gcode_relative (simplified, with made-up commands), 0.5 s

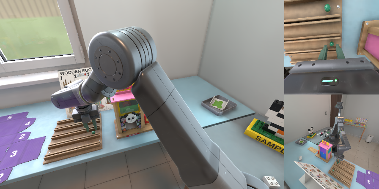R 539 372 814, 0 0 -100, -1 -100 0, 28. Base. Camera 21 242 1303, 81 -22 -54, -29 -96 -3

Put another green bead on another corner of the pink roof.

G91 G1 X-0.1 Y0.5 Z-26.9
